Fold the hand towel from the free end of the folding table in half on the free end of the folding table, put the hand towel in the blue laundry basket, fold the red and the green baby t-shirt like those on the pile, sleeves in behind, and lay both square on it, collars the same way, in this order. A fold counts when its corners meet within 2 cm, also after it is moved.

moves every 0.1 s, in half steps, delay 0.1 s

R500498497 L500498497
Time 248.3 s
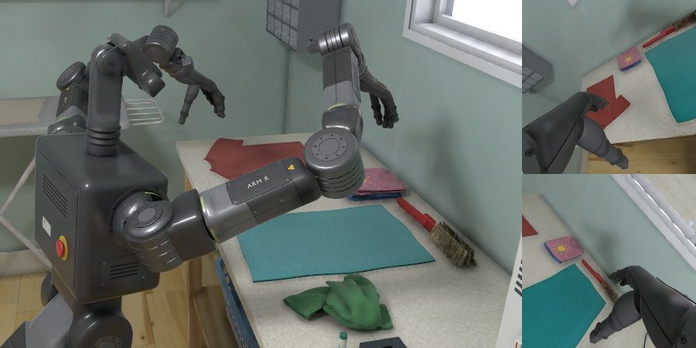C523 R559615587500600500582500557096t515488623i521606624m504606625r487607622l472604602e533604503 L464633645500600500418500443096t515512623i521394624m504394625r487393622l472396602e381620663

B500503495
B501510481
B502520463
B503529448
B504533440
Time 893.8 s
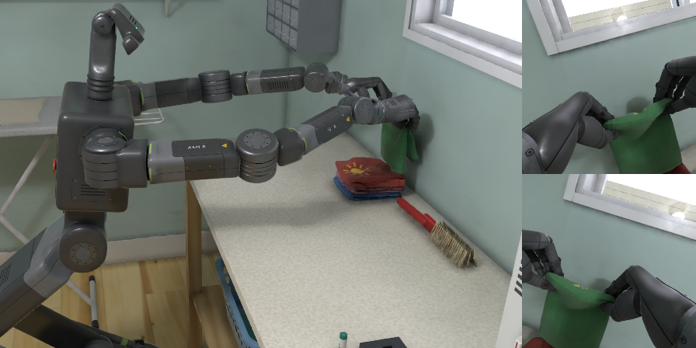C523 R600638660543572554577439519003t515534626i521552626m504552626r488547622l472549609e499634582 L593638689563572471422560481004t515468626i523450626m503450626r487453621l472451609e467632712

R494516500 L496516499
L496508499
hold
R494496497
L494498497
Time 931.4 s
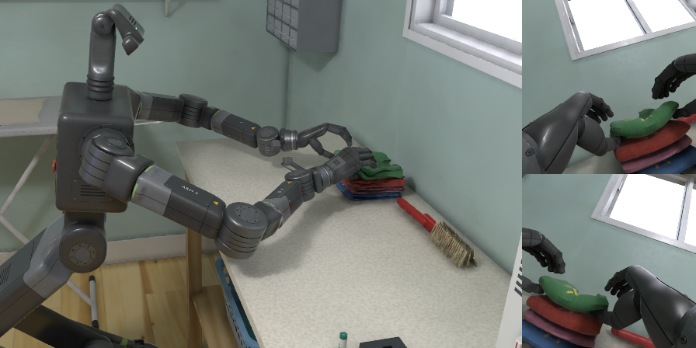C523 R570668651565548559552415512036t515521624i521573625m504572625r488573622l472575609e492664549 L562668684585548477449585487036t515479624i521428625m504427625r487428621l472425609e445659737

R484498490 L483498500
R484496490 L483496500
R484496490 L482496502
R484496490 L482498502
R484496490 L480498500
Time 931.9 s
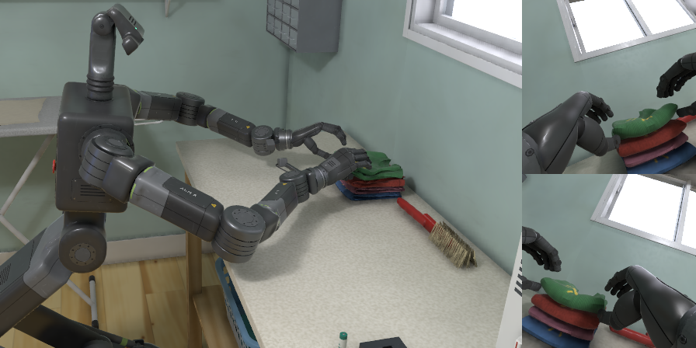C523 R567668649565548559552415512036t515521624i521573625m504572625r488573622l472575609e491664546 L559668684585548477449585487036t515479624i521428625m504427625r487428621l472425609e443659739

R483496492 L480498500
R483498492 L482496502
R484498490e497494489 L483496500
R486498492 L483496500
R490496496 L489498500
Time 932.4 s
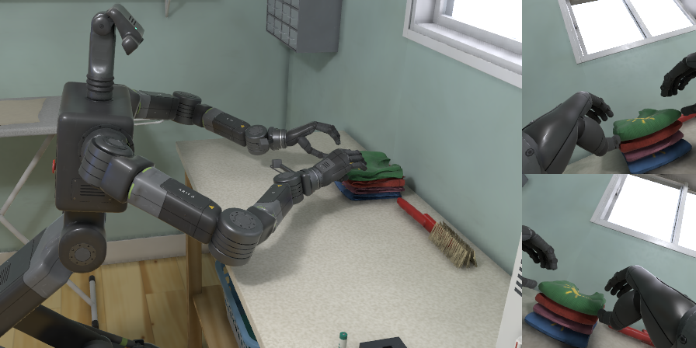C523 R563668646565548559552415512036t515521624i521573625m504572625r488573622l472575609e490663542 L554667684585548477449585487036t515479624i521428625m504427625r487428621l472425609e440659742

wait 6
R499496499
hold
hold
hold
hold
R493480493497500509500 L492480503499500510500
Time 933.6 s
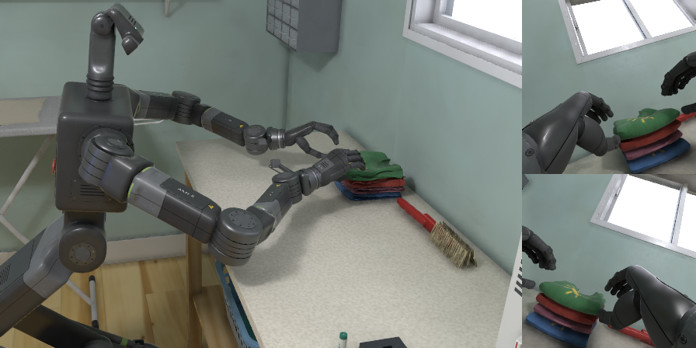C523 R563667646565548559552415512036t515521624i521573625m504572625r488573622l472575609e490663542 L554668684585548477449585487036t515479624i521428625m504427625r487428621l472425609e440659742

R489464489495500520500 L484464504496500521500
R484454485495500526500 L480454503495500526500
R484460485495500526500 L480460503495500526500e497424517
R486460486495500526500 L482458504495500526500
R490458487495500526500e504422487 L486458506495500526500
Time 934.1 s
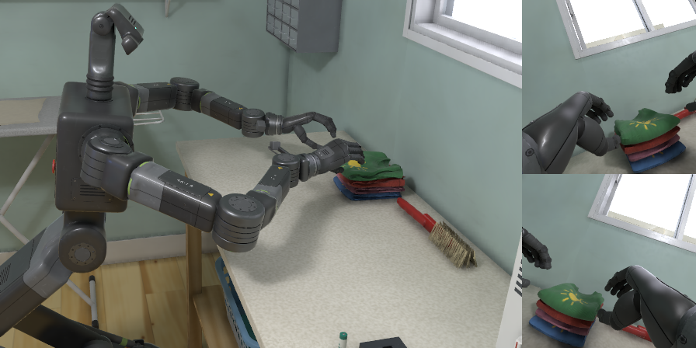C523 R560659643555561557566426515036t515521624i521572625m504572625r488573622l472575609e492648537 L550660685575561475434574484036t515479624i521428625m504427625r487428621l472425609e439642747

R503458489493500527500 L499460507495500528500
R515458493493500530500 L511460511493500530500
R523460494492500531500 L519460513492500531500
R524458496492500531500 L520458514492500531500
R523458497493500533500e502458516 L520458514493500533500e511410469
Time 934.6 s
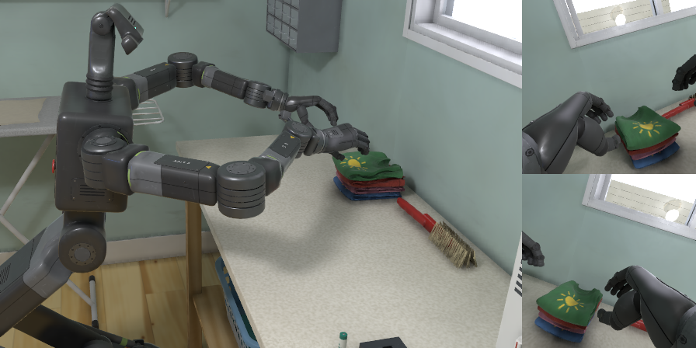C523 R563650641538577552582446519036t515521624i521572625m504572625r488573622l472575609e493628539 L551651688557577470418553480036t515479624i521428625m504427625r487428621l472425609e440622744

R523460497495500531500e502432533 L519458513495500531500e515418462
R524462496493500533500e502428538 L520458514493500530500e517432460
R523456494493500527500e502444538 L517460514492500528500
R510476498496500518500e505480527 L510474507495500520500
R501490501499500507500 L501490499
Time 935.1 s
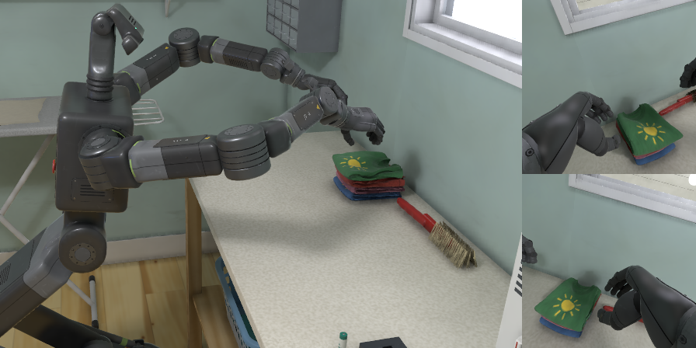C523 R568642640518586547593469522036t515521624i521572625m504572625r488573622l472575609e493616545 L555642692537586466408531477036t515479624i521428625m504427625r487428621l472425609e443608737

hold
hold
hold
hold
hold
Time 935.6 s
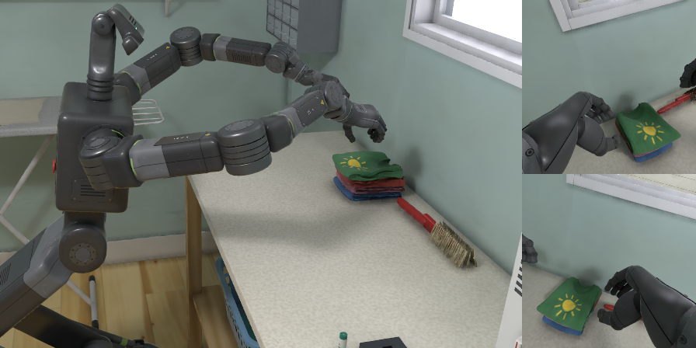C523 R568641640515587547593472522036t515521624i521572625m504572625r488573622l472575609e493615547 L556641691534587465406527478036t515479624i521428625m504427625r487428621l472425609e444608736

R499500499
hold
hold
hold
R477496486t500494500i500506500m500506500r500506500l500505500 L473494502500500497500t500506500i500494500m500494500r500494500l500494500
R457492475500500497500t500489500i500511500m500511500r500512500l500511500 L451492505501500496500t500511500i500488500m500489500r500488500l500490500
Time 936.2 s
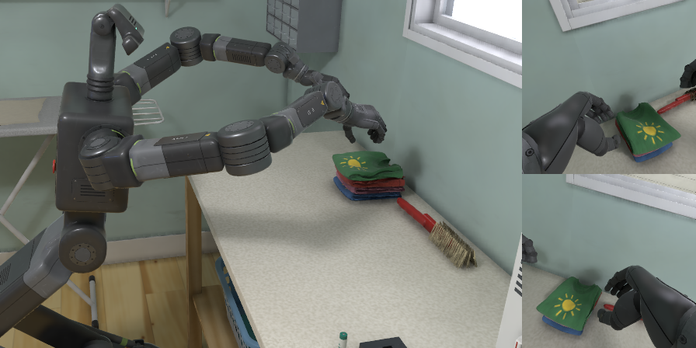C523 R567641639515587547594472522039t515520624i521574626m504574625r488574622l472576609e493615545 L554641692534587465407528477039t515480624i521426625m504426625r487426621l472424609e443607737

R445488468501500496500t500484500i500515500m500515500r500514500l500515500 L436490505501500496500t500516500i500484500m500485500r500486500l500485499e455488532
R446488469501500496500t500483500i500516500m500517500r500516500l500515498 L438488503501500496500t500517500i500483500m500484500r500484500l500485498
R447492468501500496500t500483500i500517500m500517500r500517500l500513496 L439492505501500496500t500517500i500484500m500483500r500483500l500486496
R449494469501498496500t500484499i500514499m500515500l501508496e475498456 L441494506500500497500t500516499i500486499m500485500r500484500l500489495
R450494471i500508499r500509500l500508496 L441492506500500497500l500493496
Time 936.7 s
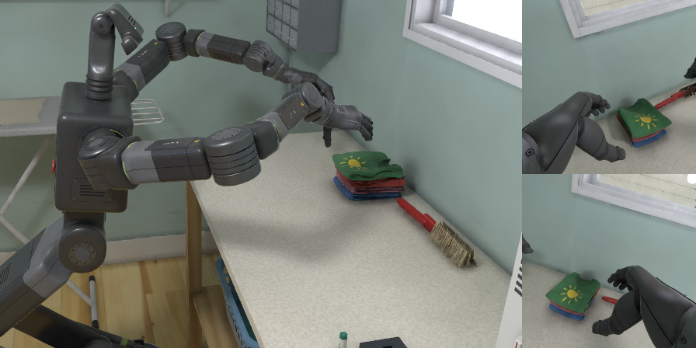C523 R555639632518586548592468521086t515497625i521598626m504598625r488598622l472597606e488615534 L540639693538586466408532477087t515504625i521402626m504402625r487402622l472402606e432606744

R449492469500500497500i500504499r500506500 L441490506501500496500
R447492468501500496500 L439490505501502496500
R449490469501500496500 L441492503500502497500e455506523
R449490469500500497500 L442492505500500497500e454506522
R449490469500500497500 L441492506501500496500e452508520
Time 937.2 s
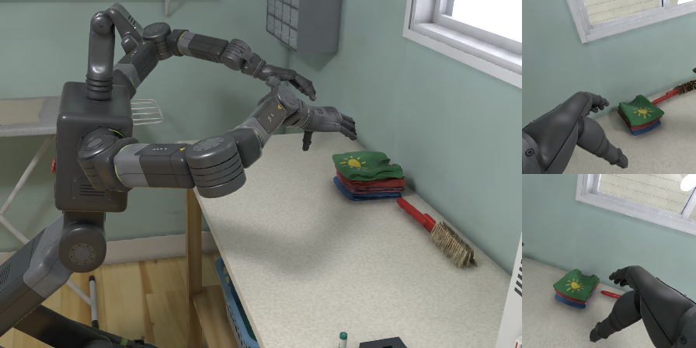C523 R541637623522585549591465521096t515489623i521604625m504604625r488605622l472604603e479616521 L524637694541585466409535478096t515511623i521396625m504396625r487396622l473400605e418608752

R449494469500500497500 L441492506
R452492472501498496500 L445492505500500497500
R469494483 L465494502
L486498500
R499500499
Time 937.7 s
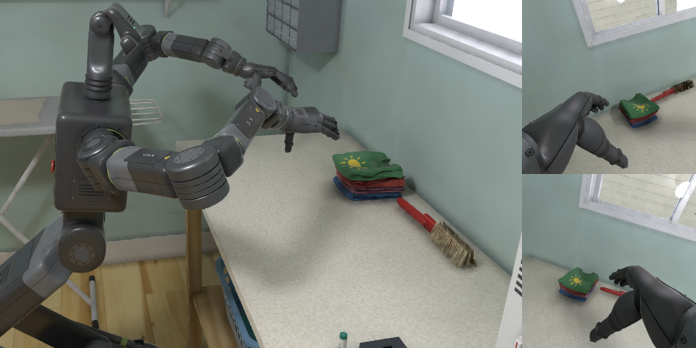C523 R532636617524584549590462521096t515489623i521604625m504604625r488605622l472604603e474618514 L513636695544584467410538478096t515511623i521396625m504396625r487396622l473400605e409611756

hold
R499498499
hold
hold
R497496500
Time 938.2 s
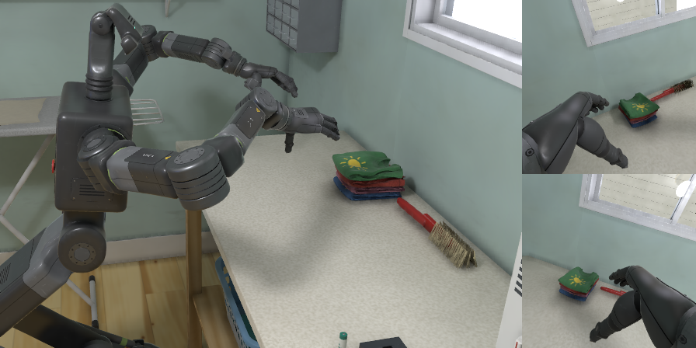C523 R532636617523584549590462522096t515489623i521604625m504604625r488605622l472604603e473618514 L513636695543584467410537478096t515511623i521396625m504396625r487396622l473400605e409611756

hold
R499496499
R499496499
hold
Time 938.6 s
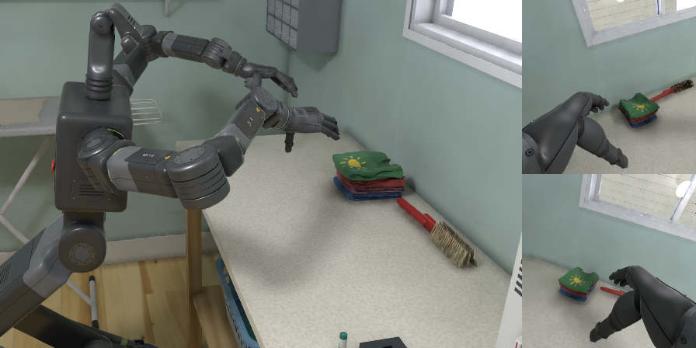C523 R532636617523584549590462522096t515489623i521604625m504604625r488605622l472604603e473617514 L514636695543584467410537478096t515511623i521396625m504396625r487396622l473400605e409611756

hold
hold
hold
hold
hold
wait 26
done
